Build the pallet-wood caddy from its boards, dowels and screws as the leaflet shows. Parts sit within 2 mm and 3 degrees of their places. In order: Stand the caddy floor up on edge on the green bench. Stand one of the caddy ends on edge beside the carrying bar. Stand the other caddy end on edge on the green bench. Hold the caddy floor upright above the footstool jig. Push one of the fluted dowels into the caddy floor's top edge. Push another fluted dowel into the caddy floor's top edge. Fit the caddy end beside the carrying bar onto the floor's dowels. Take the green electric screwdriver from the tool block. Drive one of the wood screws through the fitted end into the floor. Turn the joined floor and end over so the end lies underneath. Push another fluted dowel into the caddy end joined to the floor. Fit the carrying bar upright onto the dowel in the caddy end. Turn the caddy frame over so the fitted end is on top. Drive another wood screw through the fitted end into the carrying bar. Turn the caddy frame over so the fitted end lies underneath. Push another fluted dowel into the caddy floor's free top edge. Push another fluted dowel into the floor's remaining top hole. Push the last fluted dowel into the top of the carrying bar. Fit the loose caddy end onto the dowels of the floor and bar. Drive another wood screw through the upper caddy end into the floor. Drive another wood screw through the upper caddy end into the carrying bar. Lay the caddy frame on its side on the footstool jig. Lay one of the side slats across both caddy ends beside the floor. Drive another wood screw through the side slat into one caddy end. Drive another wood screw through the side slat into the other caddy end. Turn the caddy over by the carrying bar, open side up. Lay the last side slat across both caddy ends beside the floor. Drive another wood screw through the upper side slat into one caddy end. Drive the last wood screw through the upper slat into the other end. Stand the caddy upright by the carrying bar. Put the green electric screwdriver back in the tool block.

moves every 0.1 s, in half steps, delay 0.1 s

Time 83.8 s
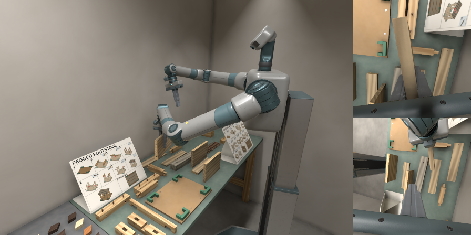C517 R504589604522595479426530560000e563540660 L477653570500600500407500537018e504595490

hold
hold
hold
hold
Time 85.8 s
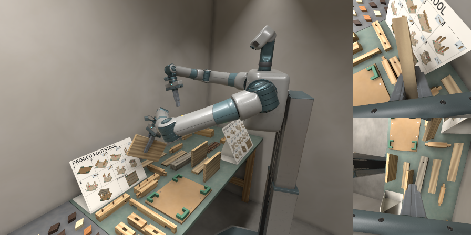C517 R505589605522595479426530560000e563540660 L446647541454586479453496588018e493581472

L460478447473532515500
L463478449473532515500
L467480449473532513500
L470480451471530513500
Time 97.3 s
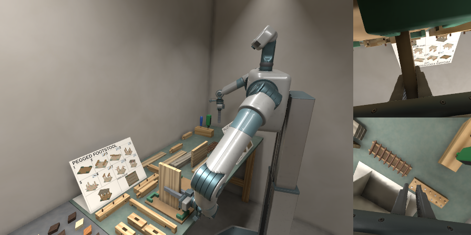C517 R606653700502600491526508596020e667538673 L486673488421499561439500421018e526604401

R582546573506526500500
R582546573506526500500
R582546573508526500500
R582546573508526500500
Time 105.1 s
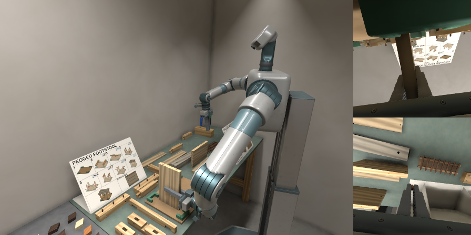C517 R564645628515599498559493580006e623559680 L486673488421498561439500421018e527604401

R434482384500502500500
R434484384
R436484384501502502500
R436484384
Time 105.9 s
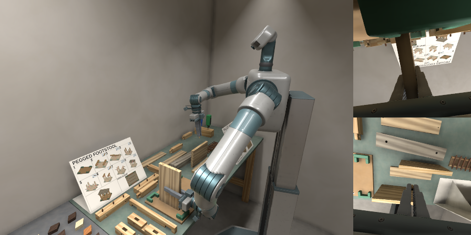C517 R540639585514599498561493579006e572573660 L486673488421498561439500421018e527604401

R442484395499500504500
R442484397
R442482395501500504500
R440482395501502504500
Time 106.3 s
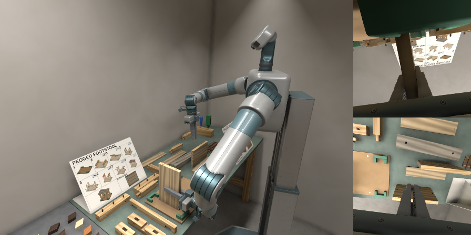C517 R531637569513599498561493579006e559575650 L486673488421498561439500421018e526604401

R442480395500502506500
R440480395
R440478395500500506500
R438478396
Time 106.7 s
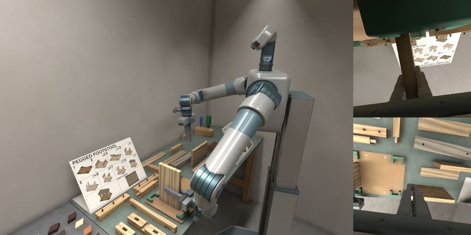C517 R520634551511599499562494578006e544576633 L486673488421498561439500421018e526604401

R437478394500498506500e436478396
R437478394500498506500
R437476394500498506500
R438474396500500506500
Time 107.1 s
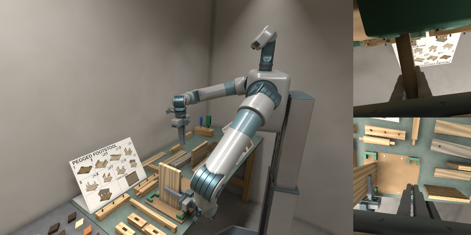C517 R508630532508600500561495579006e532573614 L486673488421498561439500421018e527604401

R435472395500500506500
R435472395499498509500
R435474395
R435472395499498509500
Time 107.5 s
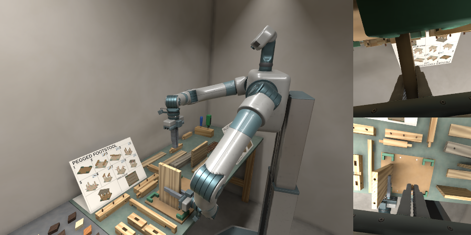C517 R496626511505600500561497579006e524567590 L486673487421498561439500421018e527604401

R434472397
R441482405500498508500
R450496419e496476401
R467520448e502494432
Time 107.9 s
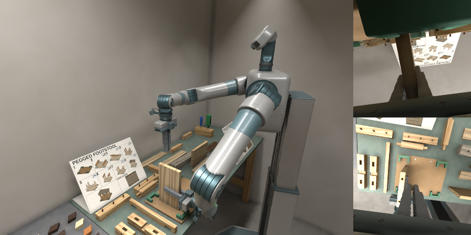C517 R486622496502600500560498580006e522563574 L486673487421498561439500421018e527604401

R481538472499500504500e504510461
R493544492
R500534500
R503518501
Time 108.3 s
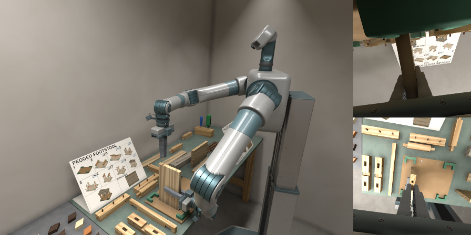C517 R482628490500600500560499580006e522564565 L486673487421498561439500421018e527604401

hold
hold
hold
hold
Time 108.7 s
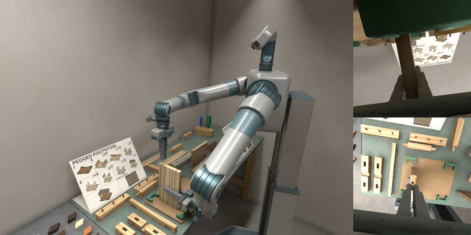C517 R482630490500600500560500580006e522565565 L486673487421498561439500421018e527604401

hold
hold
R503498503
R504500507
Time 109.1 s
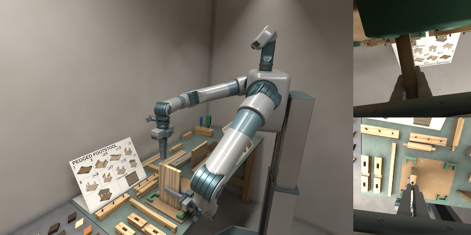C517 R482630490500600500560500580006e522565565 L486673487421498561439500421018e527604401

hold
hold
hold
hold
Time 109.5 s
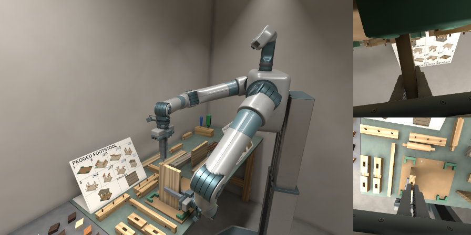C517 R482630491500600500560500580006e522565566 L486673487421498561439500421018e527604401

hold
R503500501
R501504502
R501512502
R499516503
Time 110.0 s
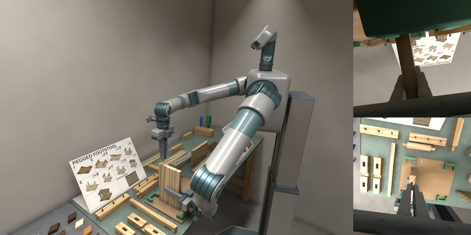C517 R482631491500600500560500580006e522566566 L486673487421498561439500421018e527604401

R501518502
R501516502
R503516501
R503516501
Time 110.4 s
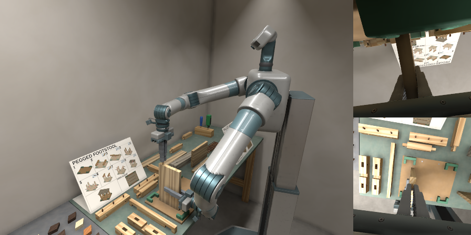C517 R482635491500600500560500580006e523568565 L486673487421498561439500421018e527604401

R503514501
R503512503
hold
R501510504
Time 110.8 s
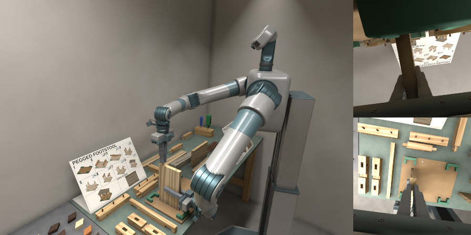C517 R482636491500600500560500580006e523569565 L486673487421498561439500421018e527604401

R501508504
hold
hold
R501504504500500500510
R501502504
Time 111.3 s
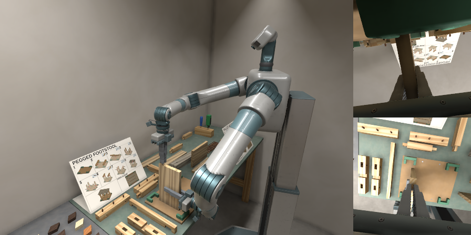C517 R482637491500600500560500580015e523569565 L486673487421498561439500421018e527604401

R503498503
R503488501
R504482501
R503478501
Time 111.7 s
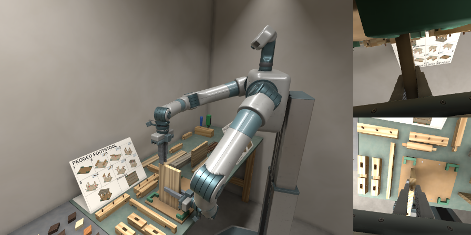C517 R482636491500600500560500580016e523569565 L486673487421498561439500421018e527604401

R503474501
R503474503
R503480503
R503488503500500500484
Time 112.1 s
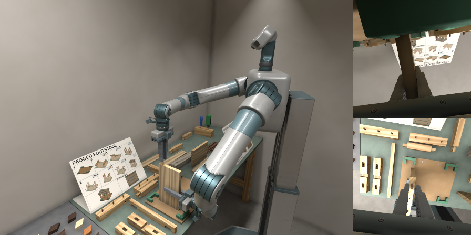C517 R482632491500600500560500580016e523567566 L486673487421498561439500421018e527604401

R503496501
R503500501
R503508501
R503514501
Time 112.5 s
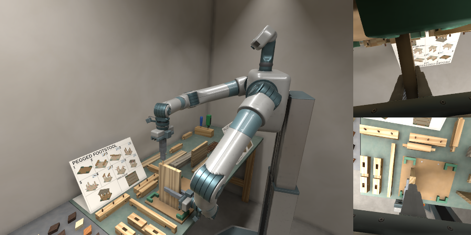C517 R482632491500600500560500580000e523567566 L486673487421498561439500421018e527604401

R503520501
R503522501
R504524501
R504532501
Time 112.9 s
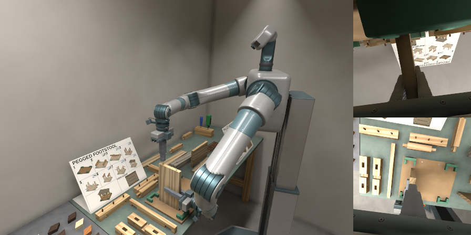C517 R482634491500600500560500580000e523568565 L486673487421498561439500421018e527604401

R504534501e502510493
R504538501e505514494
R504536501
R504536501
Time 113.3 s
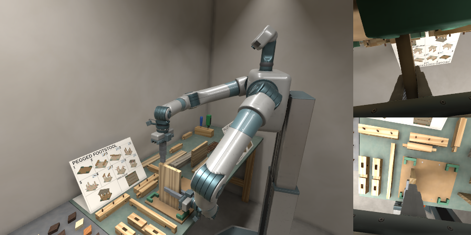C517 R482636491499600500560500580000e523568565 L486673487420498561439500420018e527604402

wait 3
R505532503
R505534503
R505536503
R505540503
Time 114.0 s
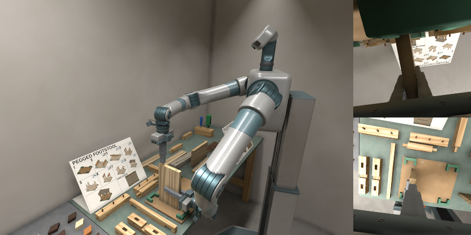C517 R481636491499600500560500580000e523568565 L486673487420498560439500420018e527604402

hold
R505540503
hold
hold
R505530503
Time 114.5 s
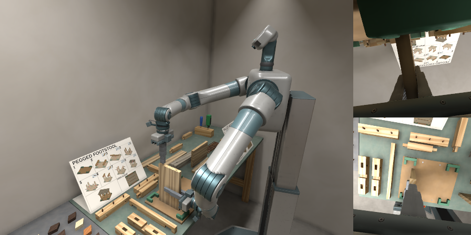C517 R482637491499600500560500580000e523569565 L486673487420498560440500420018e527604402

R505518503
R505496503
R506470505
R512450513 L503500501
R522438529
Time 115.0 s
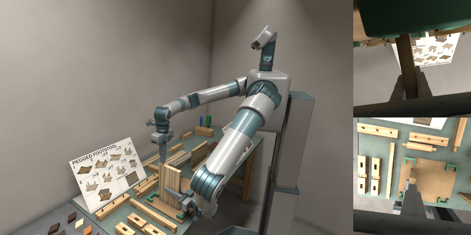C517 R482635491500600500560500580000e523569565 L486673487421498561439500421018e527604401

R540460554
R552484578e502504592
R563506593e508516606
R567516600e516522612
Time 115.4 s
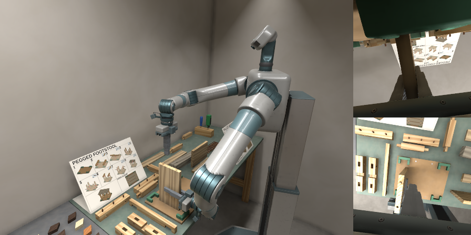C517 R488629501499600500560500580000e522567576 L486673487421499561439500421018e527604401

R572520601e522524610
R572520603
R572520603
R570522604
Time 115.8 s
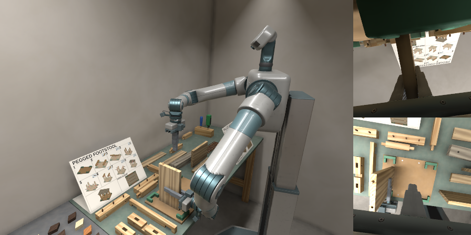C517 R499632518499600500560501580000e526570596 L486673487421498561439500421018e527604401

R570522604
R570522604
R570520602
R570520602
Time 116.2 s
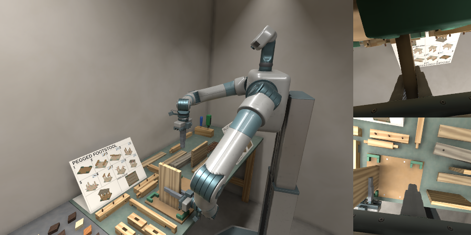C517 R511636536499600500560501580000e533575615 L486673487421498561439500421018e527604401

R570520602e563506600
R570520604
R570520602
R570520602
